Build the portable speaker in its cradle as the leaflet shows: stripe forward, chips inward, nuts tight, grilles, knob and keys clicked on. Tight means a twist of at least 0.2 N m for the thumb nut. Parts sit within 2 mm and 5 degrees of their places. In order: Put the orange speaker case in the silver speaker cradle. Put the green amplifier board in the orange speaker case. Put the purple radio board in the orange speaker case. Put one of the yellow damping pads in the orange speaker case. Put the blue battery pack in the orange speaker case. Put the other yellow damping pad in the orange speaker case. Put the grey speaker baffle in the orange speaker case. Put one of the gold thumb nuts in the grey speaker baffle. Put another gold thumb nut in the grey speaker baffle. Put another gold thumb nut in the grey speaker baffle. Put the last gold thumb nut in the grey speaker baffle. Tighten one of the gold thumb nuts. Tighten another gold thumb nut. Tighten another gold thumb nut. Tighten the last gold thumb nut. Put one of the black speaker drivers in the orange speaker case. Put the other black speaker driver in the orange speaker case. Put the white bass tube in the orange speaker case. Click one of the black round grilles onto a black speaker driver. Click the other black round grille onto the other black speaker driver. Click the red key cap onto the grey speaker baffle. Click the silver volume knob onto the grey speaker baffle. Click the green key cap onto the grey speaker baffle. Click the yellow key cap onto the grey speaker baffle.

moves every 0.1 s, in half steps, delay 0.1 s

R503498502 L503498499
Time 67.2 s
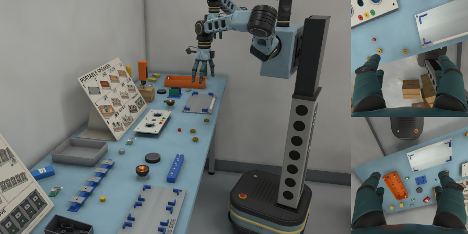C523 R551566686500600500450500413112t519434631i519566631m481566631r481434631e600545734 L532598601500600500550500587112t519566631i519434631m481434631r481566631e580530543

R504494500 L502494501
R504482500e498484499 L502482501e497484501
R503466499e498466499 L503466502e497466501
R503448499e499450497 L504448500e500450500
R503434502e499440495 L504434500e500446500
R503436502e499440497 L504434500e500446500
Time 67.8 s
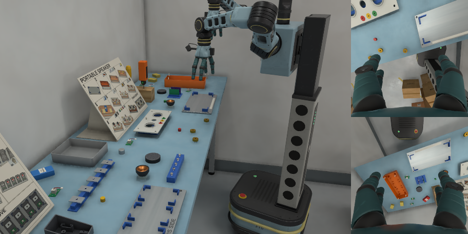C523 R551562686500600500450500413112t519434631i519566631m481566631r481434631e600540734 L532593601500600500550500587112t519566631i519434631m481434631r481566631e581526543

R503438502e499442497 L503436499e498446499
R502442501e498444499 L502440501e497444501
R503442499e498444499 L502442501e497444501
R504444500e500444500 L503444502e497444501
R504446500e500446500 L504446500e497444501
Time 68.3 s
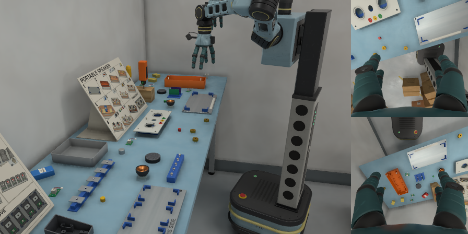C523 R551549686500600500450500413112t519434631i519566631m481566631r481434631e600528733 L532580601500600500550500587112t519566631i519434631m481434631r481566631e581515542

R503454502e501450503 L504454500e496444500
R503468502e500462504 L503468499e496458500
hold
L502492501
hold
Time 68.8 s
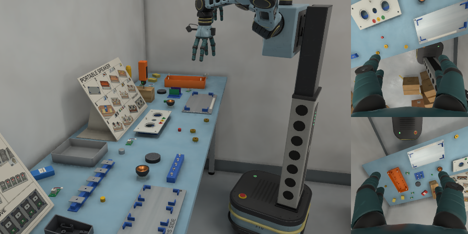C523 R551541686500600500450500413112t519434631i519566631m481566631r481434631e600519734 L532573601500600500550500587112t519566631i519434631m481434631r481566631e580505542

hold
hold
R512516519e514498523 L504498500
R517536541e532496547
R526560569e554494572
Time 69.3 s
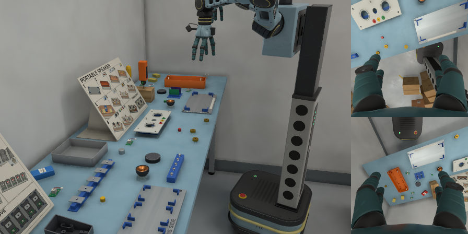C523 R551542687500600500450500413112t519434631i519566631m481566631r481434631e601519735 L532572601500600500550500587112t519566631i519434631m481434631r481566631e580505542

R533576588500498500500e572490583
R538588600e578500584
R540592604e575520580
R540594604498498499500e572538574
R540594601e572546567
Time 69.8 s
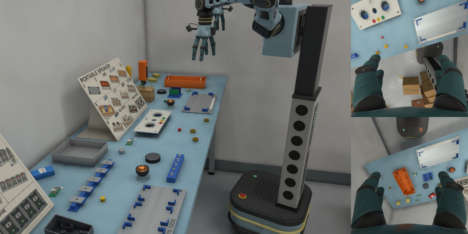C523 R557559705499600500451500413112t519434631i519566631m481566631r481434631e614519751 L532572601500600500550500587112t519566631i519434631m481434631r481566631e580505542

R540594601
R540594604501498498500
R540594604
R540594604
R540596604500498500500
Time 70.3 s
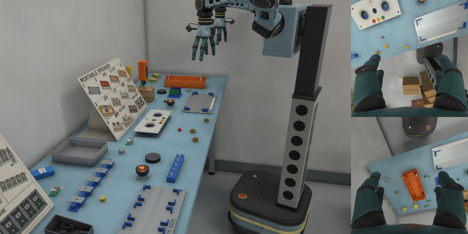C523 R564578726500600499453499412112t519434631i519566631m481566631r481434631e629529763 L532572601500600500550500587112t519566631i519434631m481434631r481566631e581505542

R539596603
R539596603502498501500
R539594603503498499500
R540594601503498499500
R540594601
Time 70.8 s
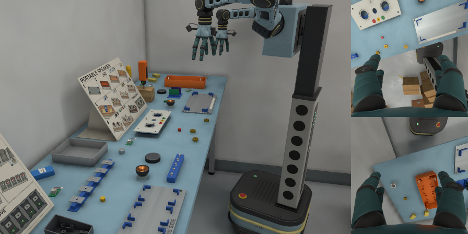C523 R571598747500600499454499411112t519434631i519566631m481566631r481434631e644538769 L532572601500600500550500587112t519566631i519434631m481434631r481566631e580505542

R539594603502498501500
R540592601
R534582591502498501500
R527568575
R518544548
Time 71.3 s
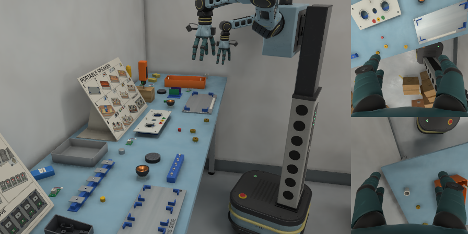C523 R578616766500600499455499411112t519434631i519566631m481566631r481434631e653544770 L533572601500600500550500587112t519566631i519434631m481434631r481566631e580505542

R511522525
hold
hold
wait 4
R501498498
hold
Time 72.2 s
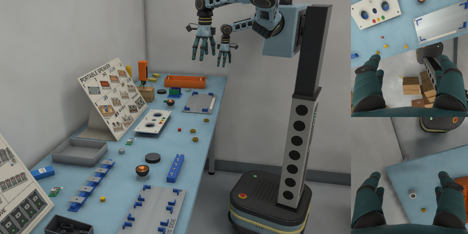C523 R580620771500600500455500411112t519434631i519566631m481566631r481434631e654546770 L532572601500600500550500587112t519566631i519434631m481434631r481566631e580505542

hold
R501498498 B502503504
B509510517
B518521534
B525531550
B529537560
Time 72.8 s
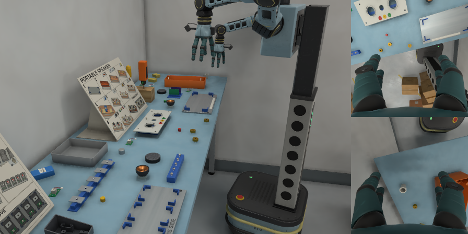C523 R565620764499600499461499408112t519434631i519566631m481566631r481434631e642546768 L530571592499600500543501590112t519566631i519434631m481434631r481566631e580505537

B531540564
B531539561
B527533553
B519524539
B510513522
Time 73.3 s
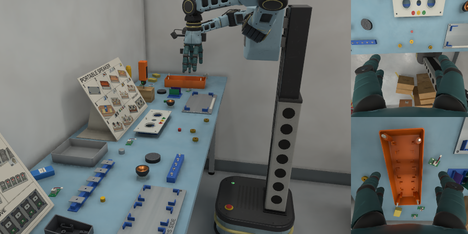C523 R515620732500600500482500402112t519434631i519566631m481566631r481434631e591546754 L518573555501600500523499597112t519566631i519434631m481434631r481566631e582505515

hold
hold
hold
hold
hold
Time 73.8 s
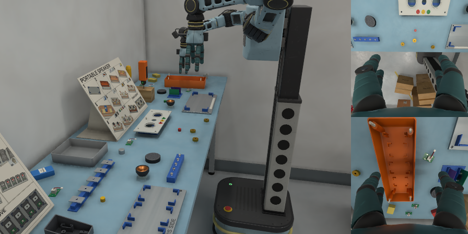C523 R513620729500600500485500401112t519434631i519566631m481566631r481434631e583546751 L520572553500600500521500598112t519566631i519434631m481434631r481566631e583505511

hold
hold
hold
hold
hold
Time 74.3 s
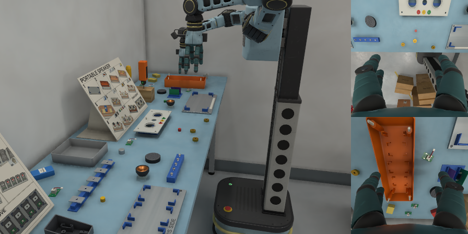C523 R512620729500600500485500401112t519434631i519566631m481566631r481434631e583546750 L519572553500600500521500598112t519566631i519434631m481434631r481566631e583505511

hold
hold
Rt500495498i500505498m500505498r500495498
Rt500485493i500515493m500515493r500485493
Rt500477486i500523486m500523486r500477486
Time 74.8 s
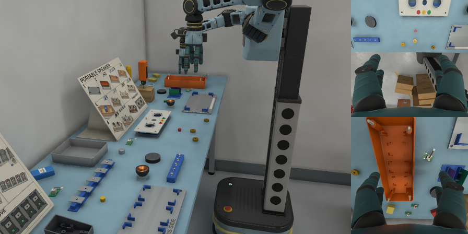C523 R512620729500600500485500401112t519432630i519568630m481568630r481432630e583546750 L519572553500600500521500598112t519566631i519434631m481434631r481566631e583505511

Rt500477484i500524484m500524484r500476484
Rt500485488i500517487m500517487r500483487
hold
hold
hold
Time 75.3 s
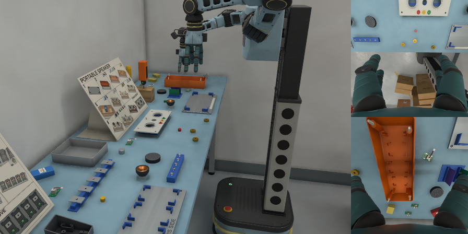C523 R512620729500600500485500401112t519406613i519594614m481594614r481406614e583546750 L519572553500600500521500598112t519566631i519434631m481434631r481566631e583505511

Rt500506505i500494504m500494504r500506504
Rt500513508i500487508m500487508r500513508
hold
Rt500511507i500489506m500489506r500511506
Rt500503502i500496503m500496503r500504503
Rt500514506i500480509m500479509r500521509
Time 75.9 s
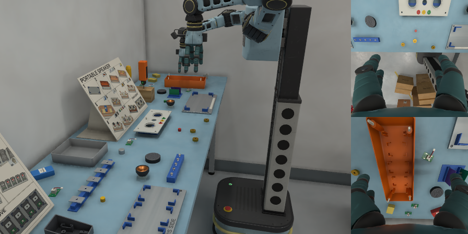C523 R512620729500600500485500401112t519419621i519582621m481582621r481418621e583546750 L519572553500600500521500598112t519566631i519434631m481434631r481566631e583505511

Rt500506503i500493504m500493504r500507504
Rt500515506i500479508m500479508r500521508
R503502502t500495498i500506497m500507497r500493497
R506520518
R509542536
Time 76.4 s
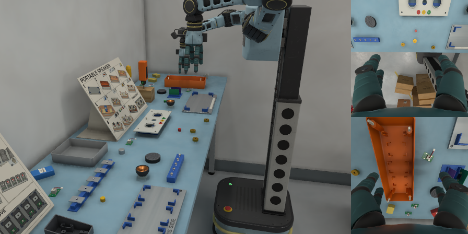C523 R512620729500600500485500401112t519432628i519566629m481566629r481434629e583546750 L519572553500600500521500598112t519566631i519434631m481434631r481566631e583505511

R514566550
R515578556t500499500m500502499r500498499
R512574542
R508566526
R504558509
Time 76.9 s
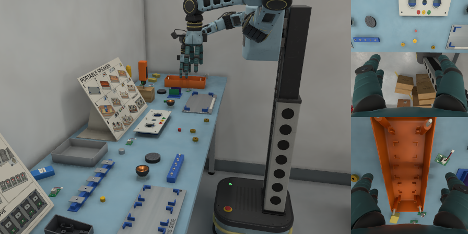C523 R514632737500600499485499401112t519423624i519576625m481577625r481423625e584550750 L519572553500600500521500598112t519566631i519434631m481434631r481566631e583505511

R503552502
R503536499
hold
hold
hold
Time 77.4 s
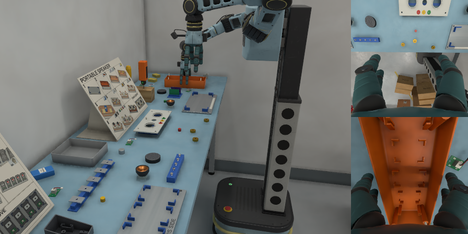C523 R514642739500600500485500401112t519423624i519577624m481577625r481423625e582553749 L519572553500600500521500598112t519566631i519434631m481434631r481566631e583505511

hold
Rt500506504i500497503m500495504r500505504
hold
Rt500506504i500496503m500494504r500506504
Rt500506503i500493503m500492504r500508504
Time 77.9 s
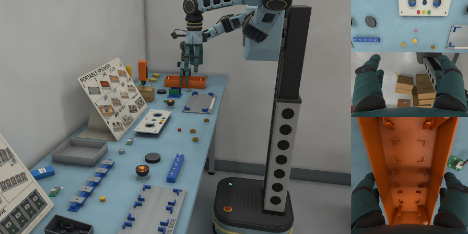C523 R514642739500600500485500401112t519428628i519575627m481573628r481427628e582553749 L519572553500600500521500598112t519566631i519434631m481434631r481566631e583505511

Rt500507503i500493504m500491503r500509503
Rt500501500i500494503m500492502r500503501
Rm500499501
Rt500507503i500490503m500489504r500511504
Rt500524506i500468506m500467506r500536507
Rt500539506i500447503m500444502r500558503
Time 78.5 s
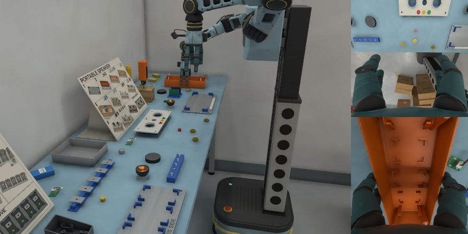C523 R514642739500600500485500401112t519431629i519568630m481568630r481431629e582553749 L519572553500600500521500598112t519566631i519434631m481434631r481566631e583505511

Rt500541505i500443501m500439500r500563500
Rt500539504i500443500m500440499
Rm500440499
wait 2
R501480498
R500456496500502500500
R499422478500512500500
